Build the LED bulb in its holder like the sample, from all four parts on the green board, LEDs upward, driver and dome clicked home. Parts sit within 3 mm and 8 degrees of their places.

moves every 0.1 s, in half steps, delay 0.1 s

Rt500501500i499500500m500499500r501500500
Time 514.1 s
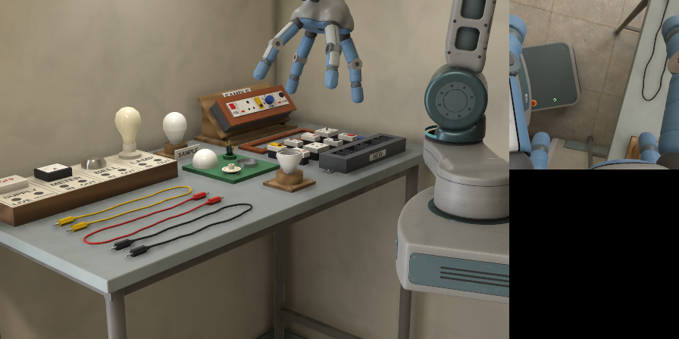C517 R525559577480593471469523593160t500407658i593500658m500593658r407500658e602504594

R494500517500510500500t500512500i488500500m500488500r512500500
R488502542499524502500
R482502559499532502500t500511499i489500499m500489499r511500499
R481502561499536502500t500510499i490500499m500490499r510500499
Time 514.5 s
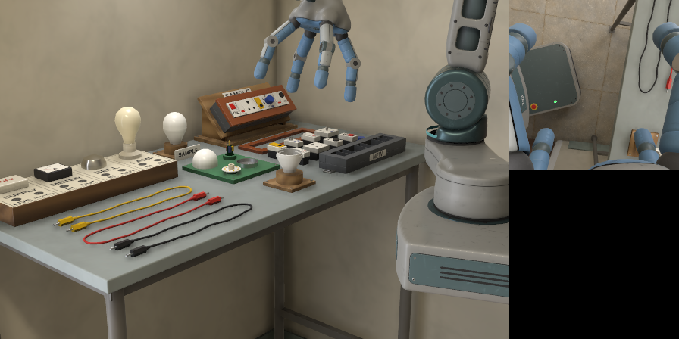C517 R522559584475593473483523596144t500419658i582500658m500582658r418500658e603504593

R478502562499536502500t500511500i489500500m500489500r511500500
R480502563499536502500t500513500i488500500m500488500r512500500
R480502563499536502500t500501500i499500500m500499500r501500500
R479502561499536502500t500513500i480500500m500480500r520500500
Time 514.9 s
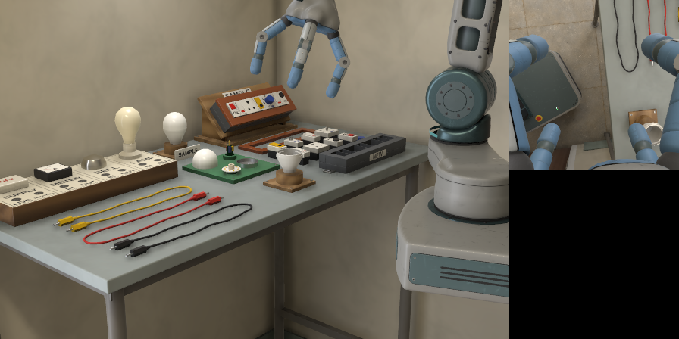C517 R517560598468593480509524597120t500431657i570500658m500570658r430500658e603503593

R479502561499536502500t500504500i495500500m500495500r505500500
R480502563501536503500
R480502563501536503500i503500500m500503500r497500500
R479502561499536502500
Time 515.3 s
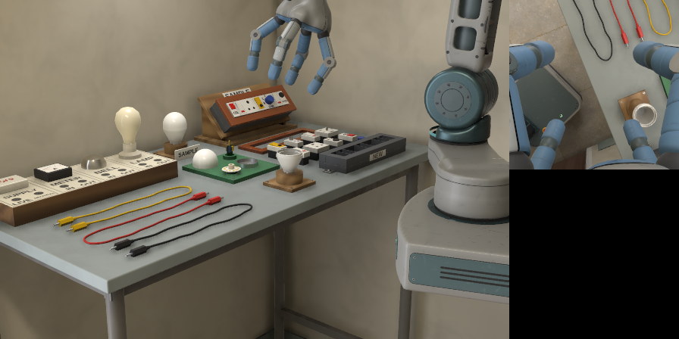C517 R513561612463592489534525591109t500436657i564500658m500564658r436500658e601503593

R477502560499536502500
R479502561502536501500
R479500561501536503500
R477502560499536502500
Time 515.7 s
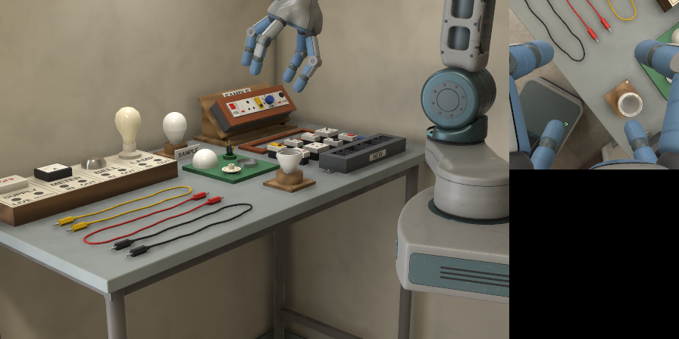C517 R508561625460592498557526578110t500436657i565500658m500565658r435500658e597503595

R477502562499536502500
R477502562501536503500
R479502561501536503500
R477502560501536503500
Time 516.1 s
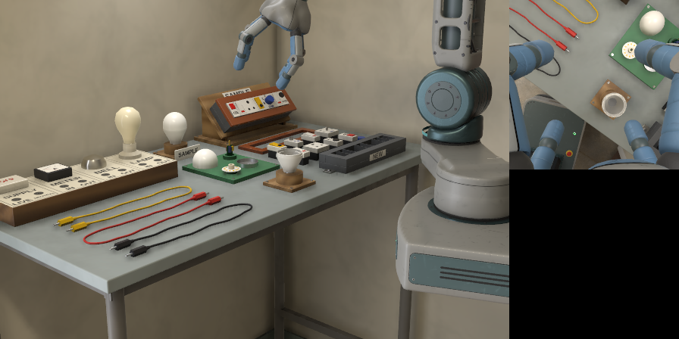C517 R504562639460591508575528560110t500436657i565500658m500565658r435500658e591503597

R477502562500536500500
R477502560500534500500
R477502560499536502500
R477502560501536503500e463506521
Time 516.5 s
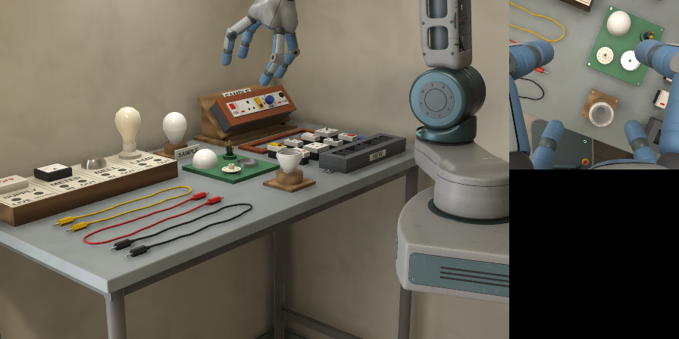C517 R499562652463591518588529537110t500436657i565500658m500565658r435500658e583504601

R477502562501536503500
R477502562499536502500
R482502545500526500500
R492502518
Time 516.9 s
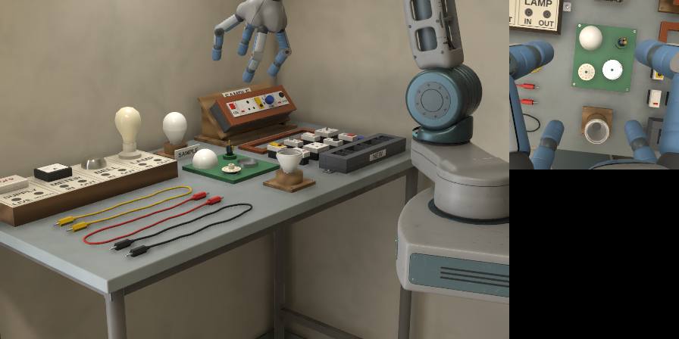C517 R494563665468591525594529515110t500436657i565500658m500565658r435500658e574505606

hold
R501498498502500501500
hold
Rt500502500i504500500m500499500r501500500
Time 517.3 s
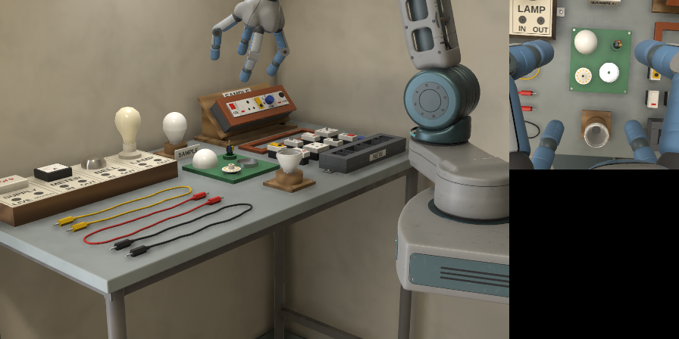C517 R494563665468591526594530514110t500436657i565500658m500565658r435500658e574505605

Rt500527500i508500500m500478500r522500500
Rt500527502m500483502r510500504
Rt500526501m500484502r522500499
Rt500520499m500485500r524500495
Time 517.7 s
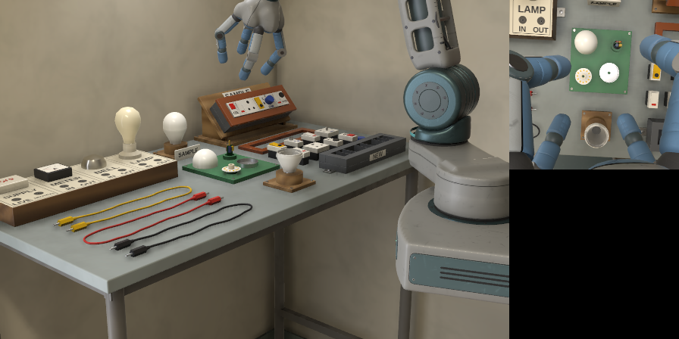C517 R494563665468591527594530514067t500462659i572500658m500548659r449500660e574505605

Rm500483499r524500495
Rm500483499r523500493
Rm500485498r522500491
Rr521500490
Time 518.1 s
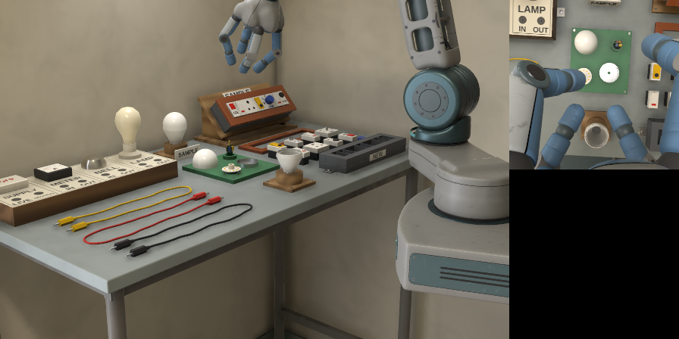C517 R494563665468591527594530514035t500475658i572500658m500530659r478500652e574505605

Rr520500488
Rr519500487
Rr518500485
Rr516500484
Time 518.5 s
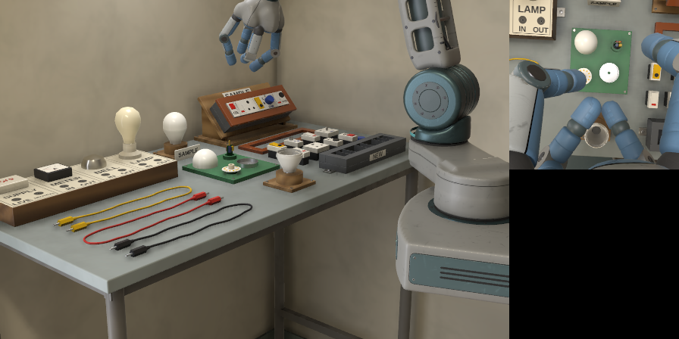C517 R494563665468591527594530514030t500476657i572500658m500525658r502500638e574505605

Rr515500483
R499516508503492499500r513500482
R499542521508480494500r512500482
R498562531511472491500r509500482
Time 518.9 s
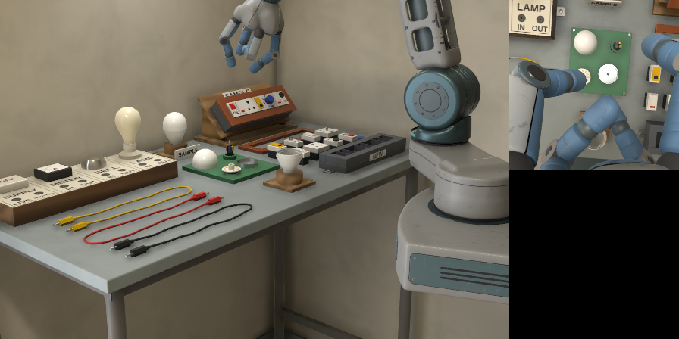C517 R494567667467591527594527522030t500476657i572500658m500525657r519500617e573506607

R497568533511468491500r506500485
R500566532511466491500r502500488
R502566532511466491500r500500491
R499566534511468491500
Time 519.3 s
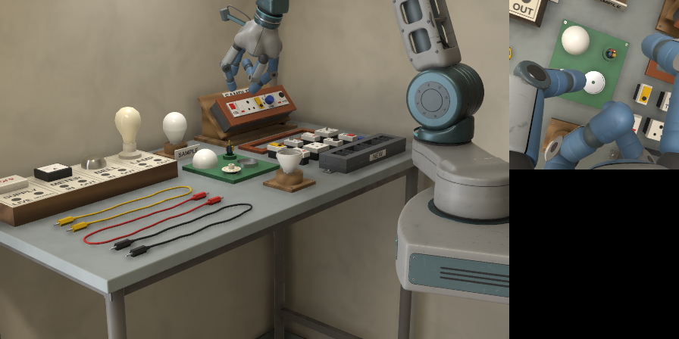C517 R494581674467591526587518546030t500476657i572500658m500525657r524500601e570508612

R497568533511468491500
R498568531513468492500
R500566532513468492500
R500564532511468491500
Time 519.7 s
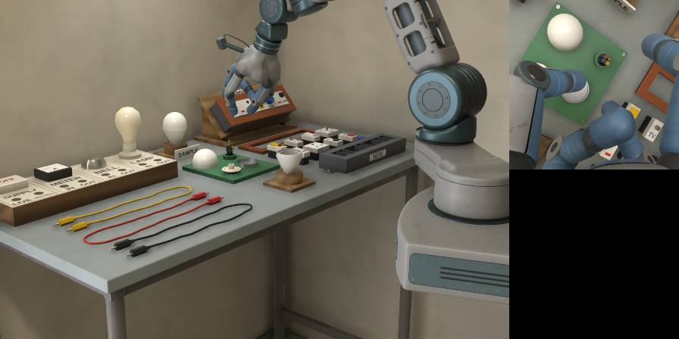C517 R493596681467591527574507567030t500476657i572500658m500525657r523500599e565513619

R498562531511468491500
R499546521508478494500
R499520508
R500502500502498501500
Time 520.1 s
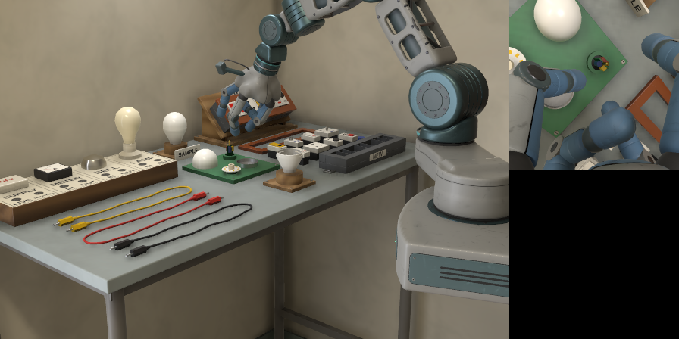C517 R493606686467591526562500578030t500476657i572500658m500525657r523500599e562517624

hold
hold
R491504507
R479512518e483522518
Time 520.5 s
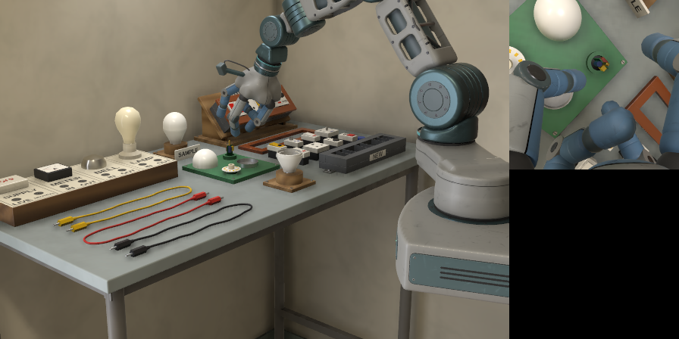C517 R492606686467590527562500578030t500476657i572500658m500525657r523500599e562517624

R470522526
R467524527
R471522522
R483520513
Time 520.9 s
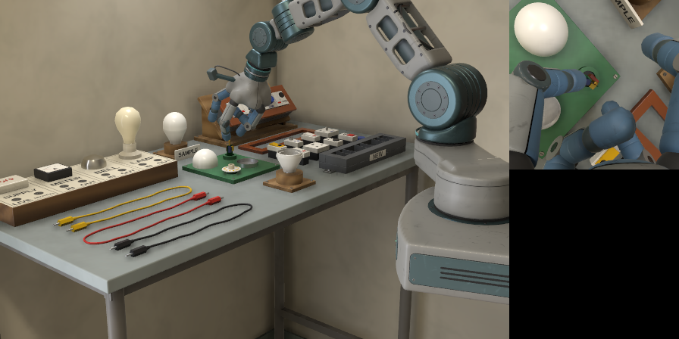C517 R486611692467591526562500578030t500476657i572500658m500525657r523500599e556523629

R494518506
R499516502
R500512500
hold
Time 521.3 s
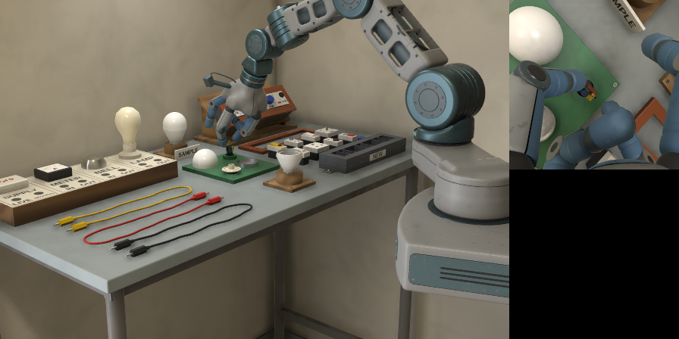C517 R485614692467591526562500578030t500476657i572500658m500525657r523500599e554525630

hold
Rt500502500
Rt500507502m500495501
hold
Rt500507501m500495500
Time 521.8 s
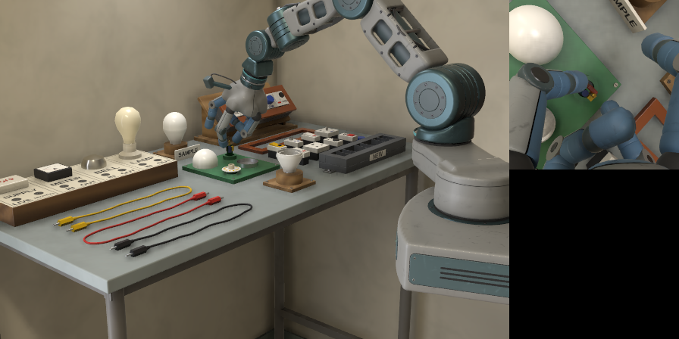C517 R485614692467591527562500578022t500481659i572500658m500522658r523500599e554525630

Rt500510498m500495500
Rm500495500
Rm500495500
Rm500495500
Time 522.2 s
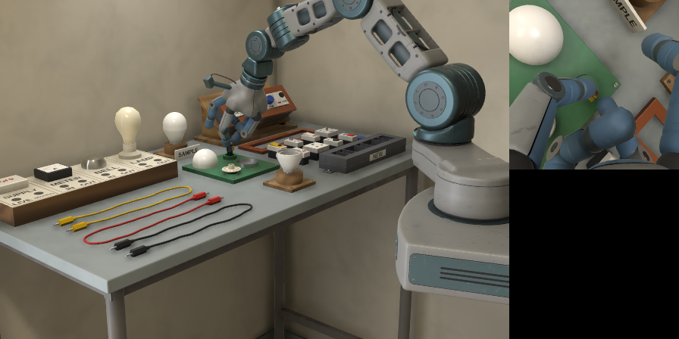C517 R485614692467591527562500578007t500490657i572500658m500516658r523500599e554525630

Rm500495500
Rm500495499
Rm500496499
Rm500495498
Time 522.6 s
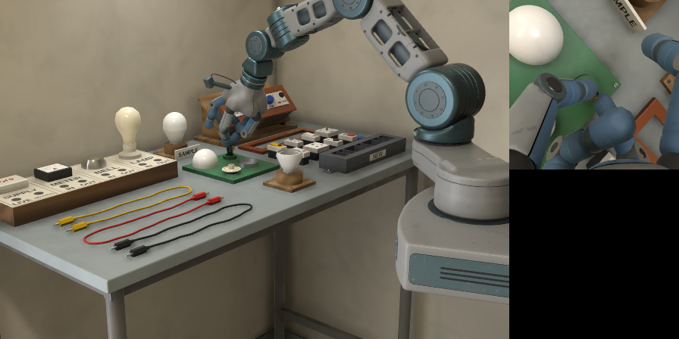C517 R485614692467591527562500578003t500490657i572500658m500512658r523500599e554525630

Rm500493498
R500496500t500501500m500493498
R500472500t500502500m500493498
R501446496t500503499m500493497
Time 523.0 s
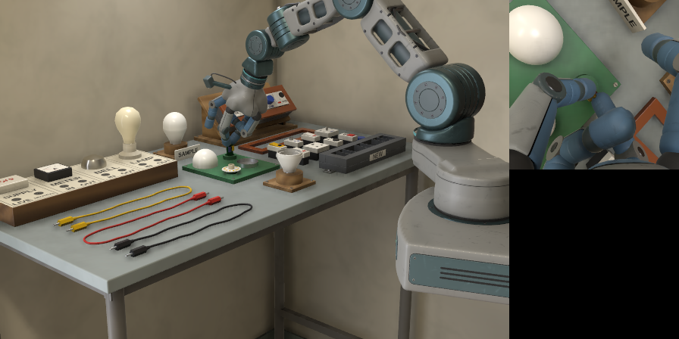C517 R485612692467591527562500578001t500489658i572500658m500509658r523500599e555524630

R513428481t500505498
R528424461
R546442440
R558468425
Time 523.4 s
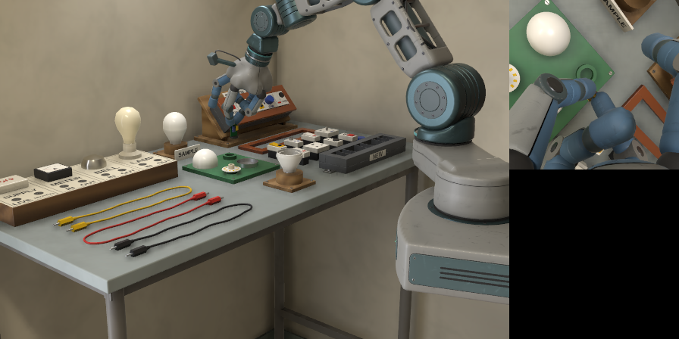C517 R491598685466590527562500578001t500489658i572500658m500509658r523500599e563515621

R562482418
R563484416
R563486414e575470448
R563490416e577476448
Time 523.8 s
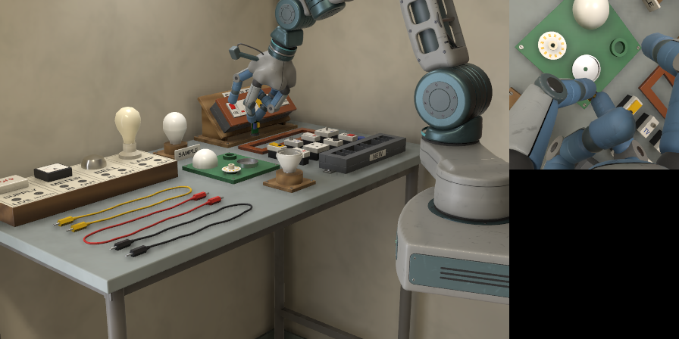C517 R504594667466590527562499578001t500489658i572500658m500509658r523500599e579506609

R565500417
R560510419
R551516433
R538516450
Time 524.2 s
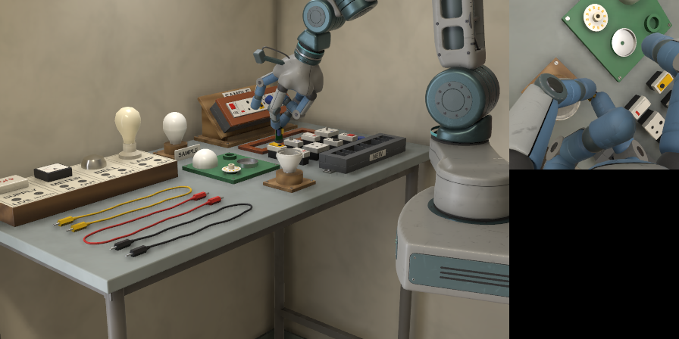C517 R517595650466590527562500578001t500490658i572500658m500509658r523500599e593503599

R520512473
hold
hold
R500500500
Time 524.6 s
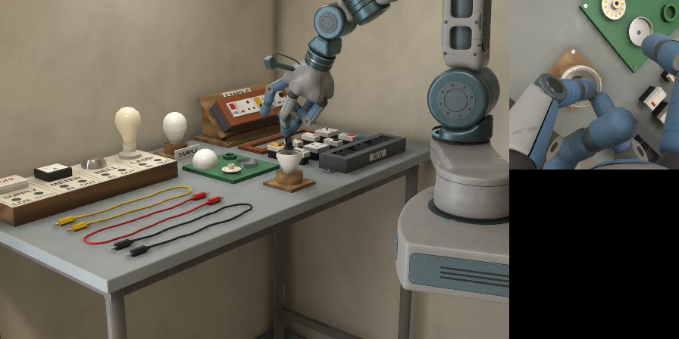C517 R519596647467590527562500578001t500490658i572500658m500509658r523500599e596503597

R501504498
R501522498
R500540500
R500544500
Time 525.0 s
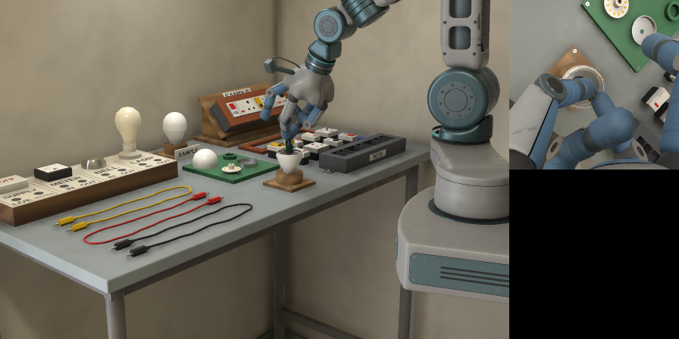C517 R519601647467591527562500578001t500490658i572500658m500509658r523500599e593503599

R500538500
R502530501
R500522500
R500514500
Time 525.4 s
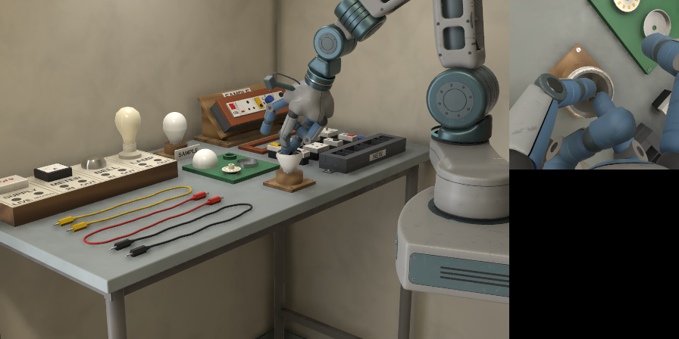C517 R519608647467591527562500578001t500490658i572500658m500509658r523500599e589504601

R501510498
R501512498t500502498m500502499
R500512500m500504500
R502516501t500502497m500505500
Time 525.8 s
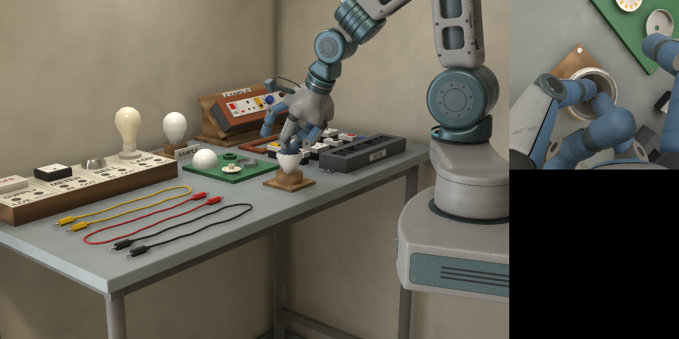C517 R519609647466590527562500578001t500491657i572500658m500511658r523500599e589504601

R502516501m500503500
R502516501t500501500m500501501
Rt500501502m500497501
R504510501
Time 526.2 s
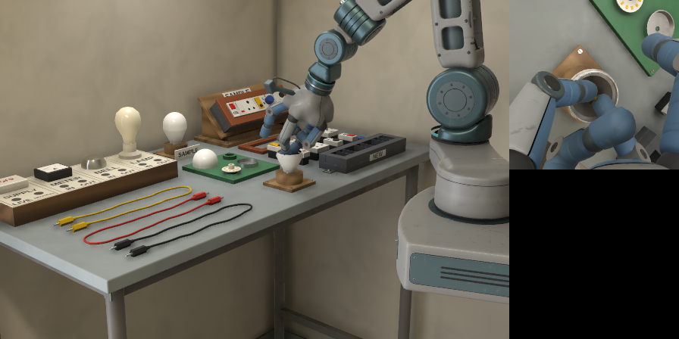C517 R519609647466590527562500578001t500491656i572500658m500511657r523500599e589504601

R503506503
R501504503t500499501
R501502503m500496499
R502500501t500498500m500495498
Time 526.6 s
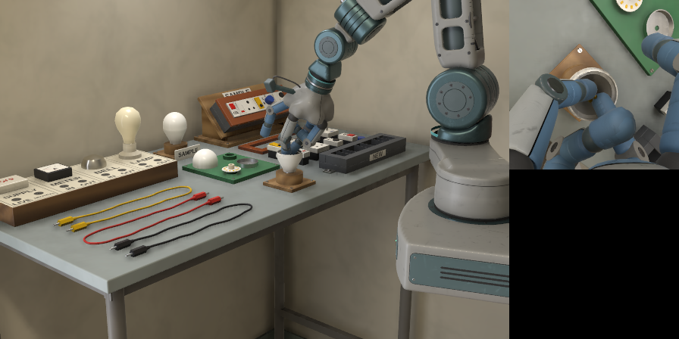C517 R519608647466590527562500578001t500490658i572500658m500510658r523500599e589504601

Rt500499499m500495497
R500502500
Rt500503498
Rt500497500m500505500
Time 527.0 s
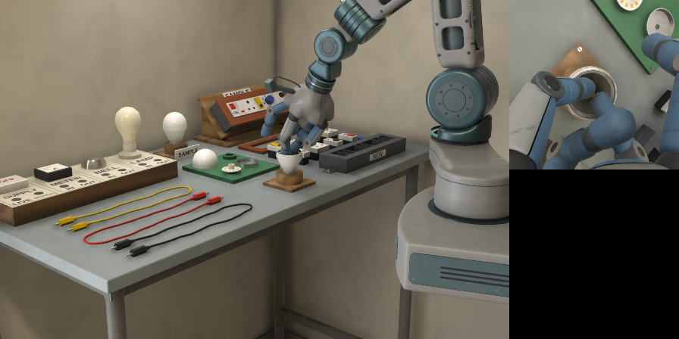C517 R520608647467590527562500578001t500488658i572500658m500509657r523500599e589504601

Rt500495500
Rt500493501m500505500
Rt500497501
Rt500501500m500501500
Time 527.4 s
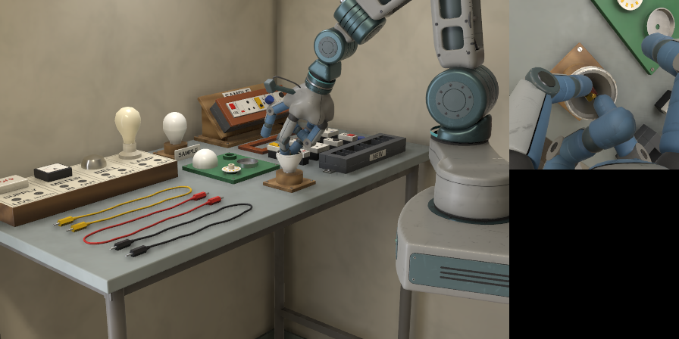C517 R520608647467591527562500578011t500483658i572500658m500513657r523500599e589504601

Rt500505500m500501501
Rt500506499
Rt500502500
hold
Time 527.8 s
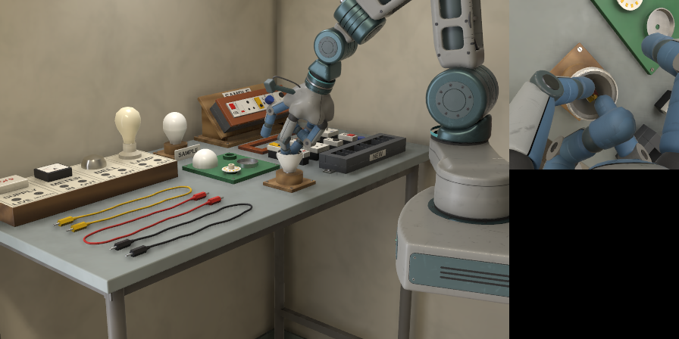C517 R520608647467591527562500578007t500488658i572500658m500514658r523500599e589504601

Rt500498500m500499500
hold
hold
hold
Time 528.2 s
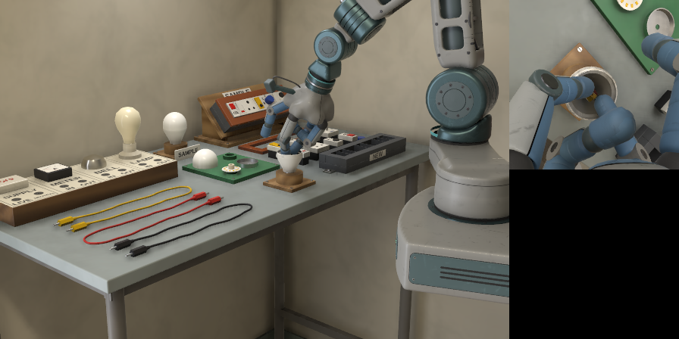C517 R520608647467591527562500578008t500486658i572500658m500514658r523500599e589504601

R500482500
R500466500
R500460500
R500466500
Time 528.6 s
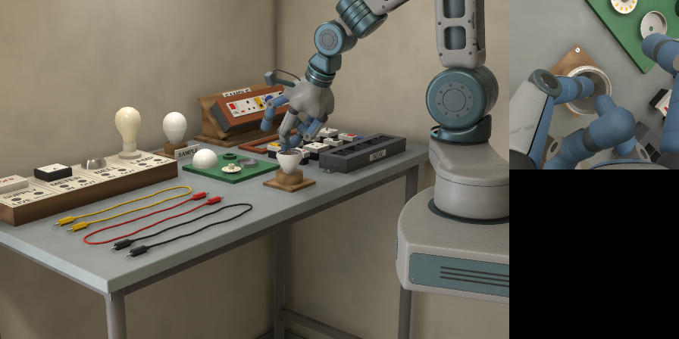C517 R520603647467590527562500578008t500486658i572500658m500513658r523500599e592503599

R500480500
hold
hold
hold
R485498518495512502500t500476500i465500500m500524500r464500550
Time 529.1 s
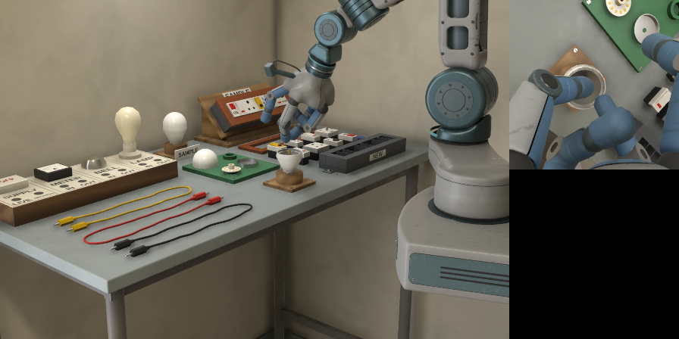C517 R520600647467591527562500578008t500486658i572500658m500513658r523500599e594503598

R471496536489524507500r442500558
R462496548489530509500i471500499
R464494549489532509500i488500498r460500521
R465494547489532509500
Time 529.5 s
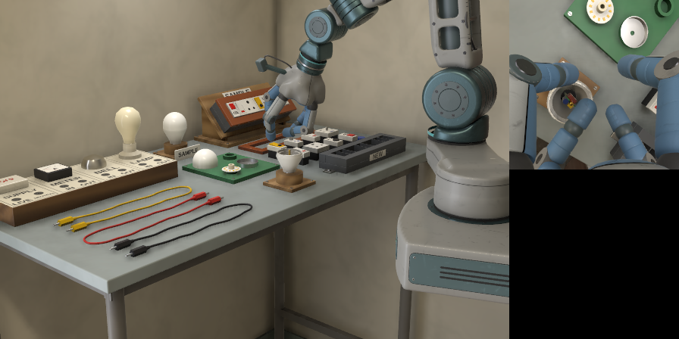C517 R513599655467591526575508566053t500463658i540500658m500535658r474500654e585504603

R465498547489532509500r492500502e463512534
R463506546489532509500m500501500
R465514545489532509500
R466522543489532509500
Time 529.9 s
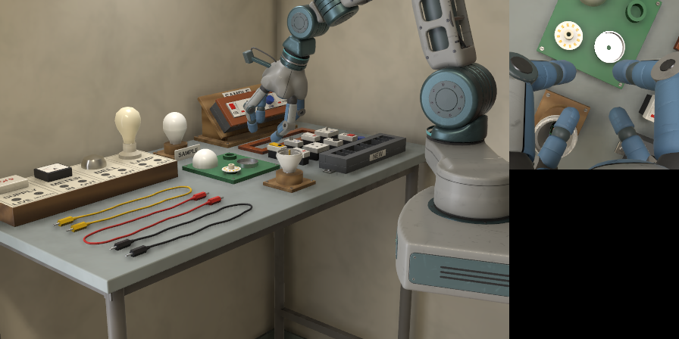C517 R506600665468591525587518545056t500462658i538500657m500537658r463500657e576507611

R469526542489532509500
R472526539490530509500
R474524533493526508500
R485514520496516505500
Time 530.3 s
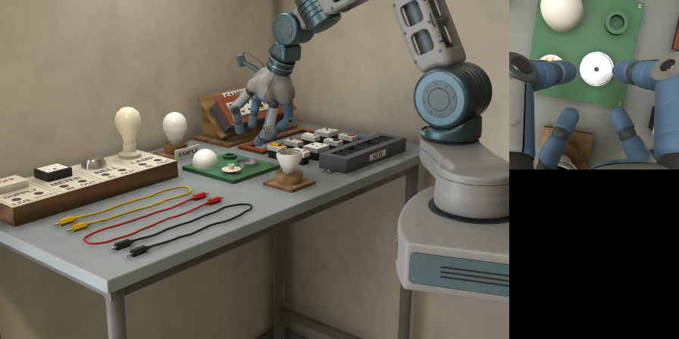C517 R499605674468592524594527522056t500462658i538500657m500538658r462500657e567511617

hold
hold
hold
R497514503491498489500
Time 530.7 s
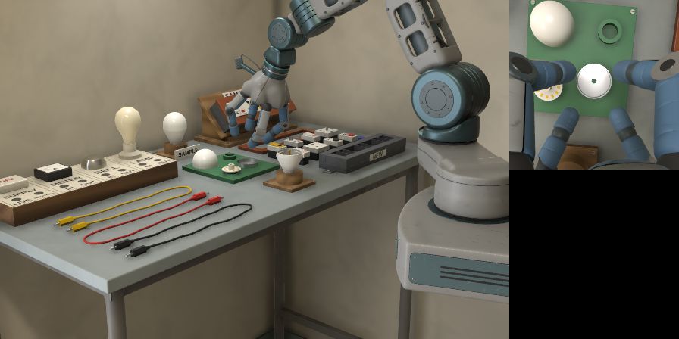C517 R498606675468591525594528517056t500462658i538500657m500538658r462500657e567512618

R491528507483500477500
R487536508478500471500
R489534507478500471500
R491534507480500472500
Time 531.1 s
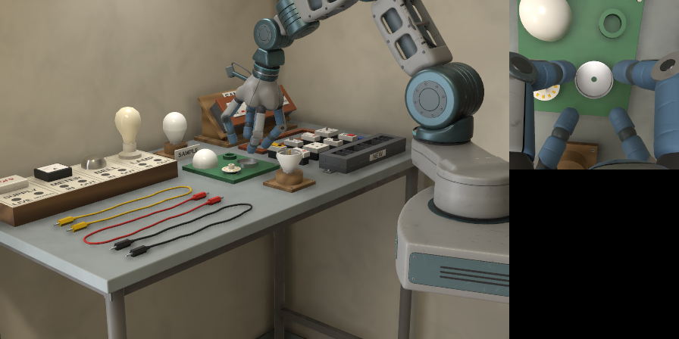C517 R496612676483598512598515515056t500462658i538500657m500538658r462500657e554519625

R490534509481500475500
R492532506487500483500
R497526501493500491500
R500520500
